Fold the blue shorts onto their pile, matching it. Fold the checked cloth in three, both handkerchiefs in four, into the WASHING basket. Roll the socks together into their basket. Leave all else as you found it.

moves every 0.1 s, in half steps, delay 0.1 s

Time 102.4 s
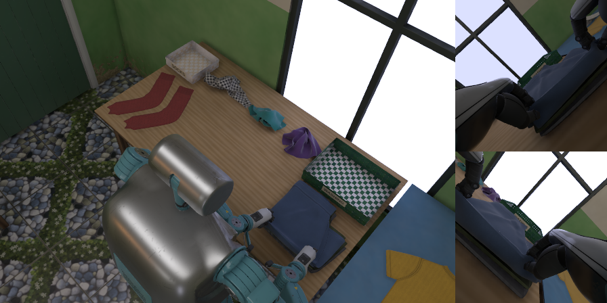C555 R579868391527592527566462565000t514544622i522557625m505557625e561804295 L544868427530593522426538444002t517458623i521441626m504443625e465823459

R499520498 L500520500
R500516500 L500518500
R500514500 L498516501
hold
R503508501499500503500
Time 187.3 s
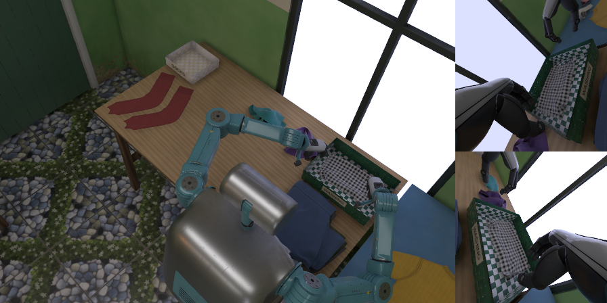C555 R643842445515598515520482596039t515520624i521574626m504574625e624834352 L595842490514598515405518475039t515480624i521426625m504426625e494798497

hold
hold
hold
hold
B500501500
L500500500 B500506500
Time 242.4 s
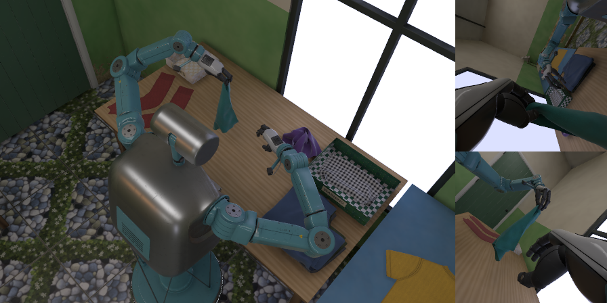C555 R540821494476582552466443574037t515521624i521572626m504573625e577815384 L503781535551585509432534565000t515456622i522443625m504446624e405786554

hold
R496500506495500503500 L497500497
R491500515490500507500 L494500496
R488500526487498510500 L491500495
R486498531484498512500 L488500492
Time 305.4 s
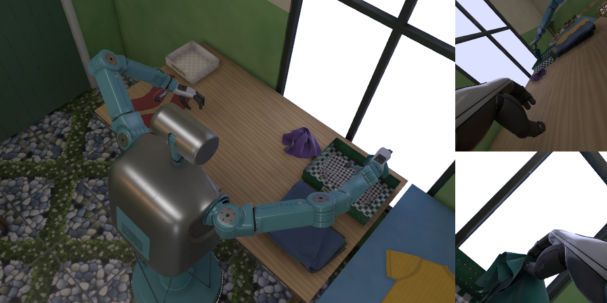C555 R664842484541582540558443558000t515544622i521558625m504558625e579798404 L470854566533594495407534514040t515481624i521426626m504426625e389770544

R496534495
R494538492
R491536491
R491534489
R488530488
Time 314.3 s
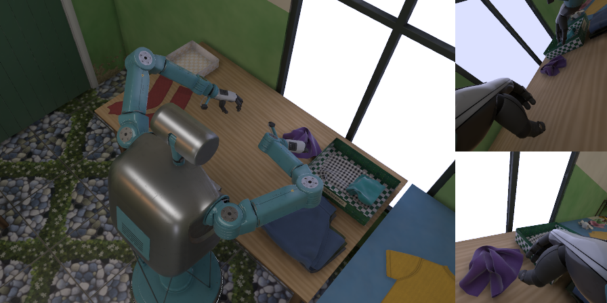C555 R580858511519585550597492477029t515525625i521569626m504569626e573805428 L515856564522597503404523486040t515481624i521426626m504426625e422773552

R487524515518522511500i500499500m500499500e487526519 L524504495501494502500
R486528513518520511500e487530519 L524504495501496502500
R487530515516520510500e486540517 L525504497501496502500
R489536518513518509500e482552517 L526506495499494503500
R494540525511512506500e476556515 L528506494499492503500
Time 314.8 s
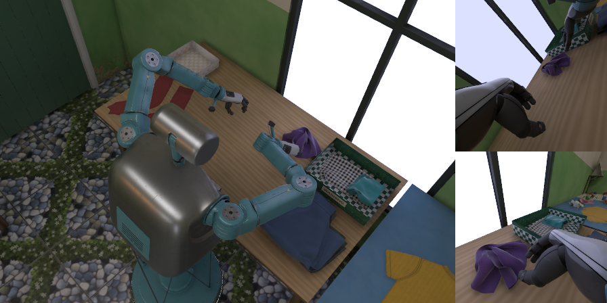C555 R577865516521578558591506459028t515525625i521568626m504569626e569815433 L521858563520598504404520481040t515481624i521426626m504426625e429774552

R503544531506506504500e471558518 L526504495499492503500
R513550538503502501500e468556521 L525504493499494503500
R516546535e471540522 L521506493500496504500e519508498
R513534527 L515504495499496503500e506514504
R507516515
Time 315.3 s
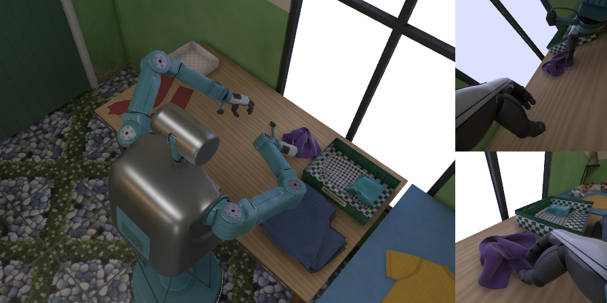C555 R579877525522577560589509456028t515525625i521568626m504568626e562826438 L527859561517598504405517476040t515481624i521426626m504426625e435776551

R503506505
R501500502
R500500500
Rt500503500i500497500m500497500
Rt500505499i500496499m500498499
Rt500502500i500498500m500498500
Rm500499500
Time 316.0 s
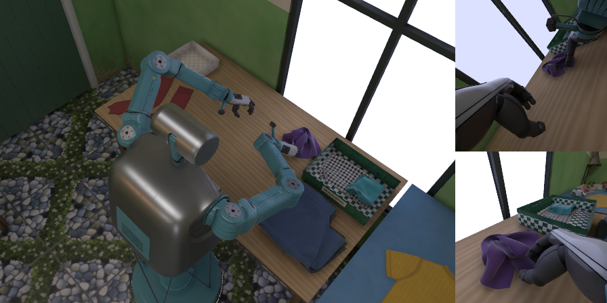C555 R580877525522577560590509456024t516527624i521566625m504567626e561827438 L527859561517598504405518475040t515481624i521426626m504426625e435776552

Rt499501500i500498500m500497500
Rt500503499m500499499
Rt500510498i500494499m500497499
Rt500501500i500499500m500499500
Rt500506499i500496499m500497500
Rt500497501i500502500m500499500
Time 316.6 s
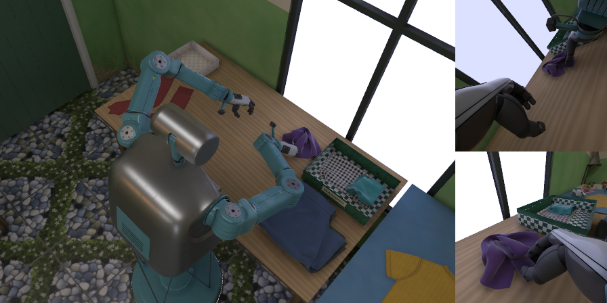C555 R580877525522577560590509456013t515534623i521561625m504562625e561826438 L527859561517598504405518475040t515481624i521426626m504426625e435776552

Rt500502500i500498500
Rt500498501i500500501m500499501
Rt500502500i500499500m500499500
Rt501510497i500494498m500496499
Rt500503500i500497500m500496500
Rt500501500i500499500m500499500
Rt500505498i500496499m500498499
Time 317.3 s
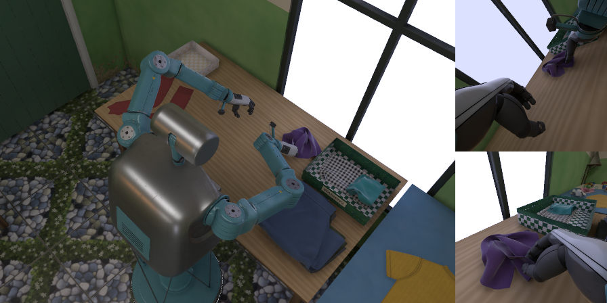C555 R580877525522577560590509456004t516539623i521557625m504559625e561826438 L527859561517598504405518475040t515481624i521426626m504426625e435776552

Rt501516494i499489496m500494497
Rt502516494i499489496
hold
Ri500490496
Rt502513495
Rm501498500
hold
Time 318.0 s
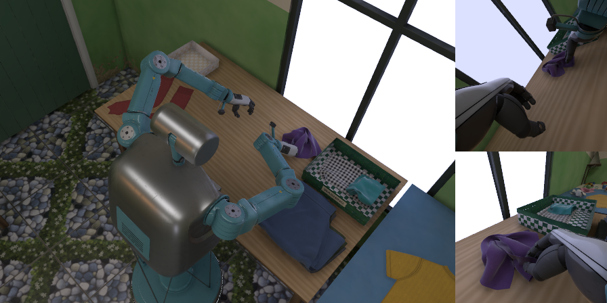C555 R580877525522577560590509456000t516543622i522555624m504554623e561826438 L527859561517598504405518475040t515481624i521426626m504426625e435776552

Ri498489496
Rt502513495m500498499
hold
Rm500497499
Rt502514494i500488495
R499494498495498498500
R498488496491494495500
R497482495488490492500
R498480492482486490500
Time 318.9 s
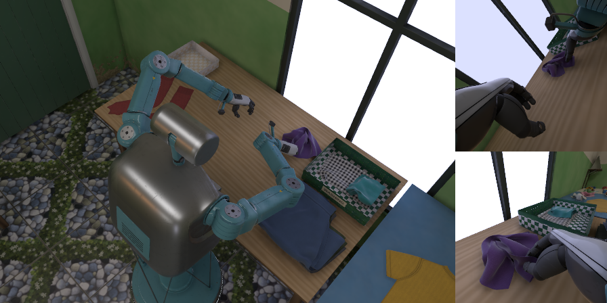C555 R579875524522579557591504460000t515543622i521555624m505553623e562825438 L527859561517598504405518475040t515481624i521426626m504426625e435776552

R500478491480484490500
R500476491480484490500
R499476489480484490500
R499478489480484490500
R501480488487480491500
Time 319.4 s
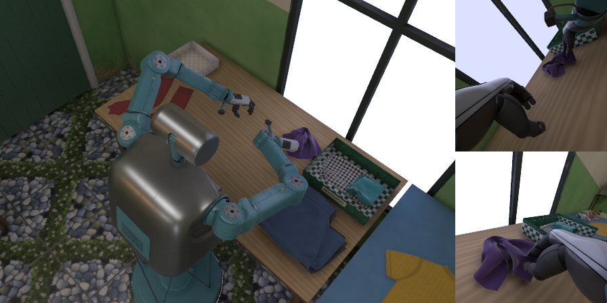C555 R579870521523587544596488474000t515543622i521555624m505553623e564819438 L527859561517598504405518475040t515481624i521426626m504426625e435776552

R503482488495476494500e526478470
R507484486501472497500e532478459
R507484486502470499500
R506484484504470498500
R506484484504472498500
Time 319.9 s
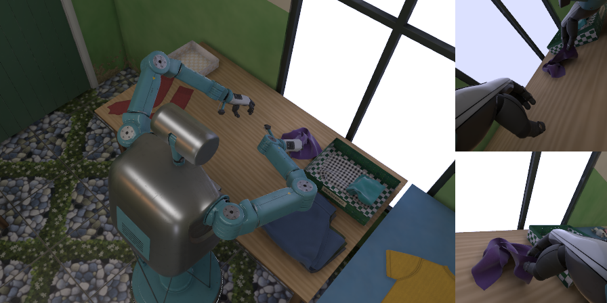C555 R580865518514586548599484499000t515543622i521555624m505553623e572815427 L527859561517598504405518475040t515481624i521426626m504426625e435776552

R509486485504472498500
R509486485504470498500
R508486483504470498500
R509486485504472498500e516482449
R511488486504472498500e513482452
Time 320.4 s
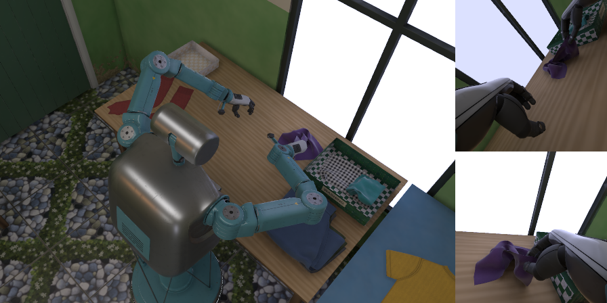C555 R582861514503585553595482525000t515543622i521555624m505553623e577811413 L527859561517598504405518475040t515481624i521426626m504426625e435776552

R511488486504470498500e510484451
R513488485504470498500e509486452
R514488487502472499500e507484457
R514490487501472502500e506480464
R514490487497470503500
